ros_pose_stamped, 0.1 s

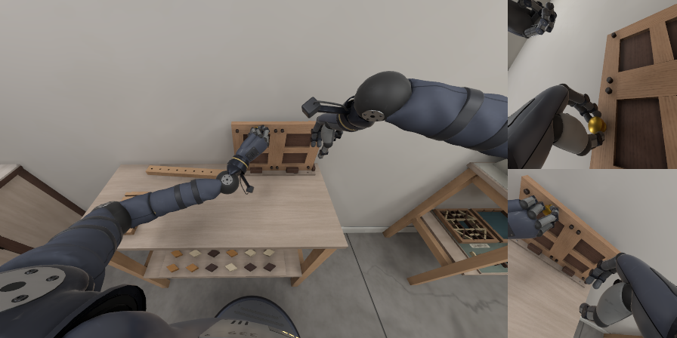R 532 -87 302, 1 0 -100, 98 22 1, 32, tips 15 24 124, 24 70 125, 6 70 126, -10 40 66, -22 39 60. L 642 115 250, 97 23 0, -19 83 -53, 21, tips 15 -28 125, 25 -63 126, 6 -64 125, -10 -42 56, -21 -40 52. Base. Head 12 47. Camera 128 16 617, 67 14 -73, 21 -98 0
right_pose: {position: {x: 0.5318, y: -0.0869, z: 0.3017}, orientation: {x: 0.624, y: 0.782, z: 0.002, w: 0.002}}
right_gripper: {position: 0.0316}
right_thumb: {thumb_x: 0.0147, thumb_y: 0.0236, thumb_z: 0.1244}
right_index: {index_x: 0.0236, index_y: 0.0702, index_z: 0.1253}
right_middle: {middle_x: 0.0060, middle_y: 0.0702, middle_z: 0.1255}
right_ring: {ring_x: -0.0100, ring_y: 0.0400, ring_z: 0.0658}
right_little: {little_x: -0.0216, little_y: 0.0386, little_z: 0.0595}
left_pose: {position: {x: 0.6423, y: 0.1148, z: 0.2495}, orientation: {x: -0.272, y: 0.651, z: -0.114, w: 0.699}}
left_gripper: {position: 0.0205}
left_thumb: {thumb_x: 0.0153, thumb_y: -0.0280, thumb_z: 0.1246}
left_index: {index_x: 0.0249, index_y: -0.0633, index_z: 0.1264}
left_middle: {middle_x: 0.0064, middle_y: -0.0638, middle_z: 0.1252}
left_ring: {ring_x: -0.0097, ring_y: -0.0417, ring_z: 0.0563}
left_little: {little_x: -0.0214, little_y: -0.0405, little_z: 0.0518}
base: {forward: 0.0000, left: 0.0000, turn_left: 0.000}
head: {pan: 0.209, tilt: 0.821}

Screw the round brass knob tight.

right_pose: {position: {x: 0.5322, y: -0.0868, z: 0.3018}, orientation: {x: 0.624, y: 0.781, z: 0.002, w: 0.002}}
right_gripper: {position: 0.0317}
right_thumb: {thumb_x: 0.0148, thumb_y: 0.0243, thumb_z: 0.1245}
right_ring: {ring_x: -0.0101, ring_y: 0.0400, ring_z: 0.0655}
right_little: {little_x: -0.0214, little_y: 0.0386, little_z: 0.0595}
left_pose: {position: {x: 0.6437, y: 0.1139, z: 0.2503}, orientation: {x: -0.127, y: 0.695, z: 0.030, w: 0.707}}
left_gripper: {position: 0.0055}
left_thumb: {thumb_x: 0.0159, thumb_y: -0.0417, thumb_z: 0.1208}
left_index: {index_x: 0.0221, index_y: -0.0532, index_z: 0.1234}
left_middle: {middle_x: 0.0065, middle_y: -0.0595, middle_z: 0.1238}
left_ring: {ring_x: -0.0105, ring_y: -0.0431, ring_z: 0.0557}
left_little: {little_x: -0.0213, little_y: -0.0411, little_z: 0.0512}
base: {forward: 0.0000, left: 0.0001, turn_left: 0.000}
head: {pan: 0.211, tilt: 0.820}
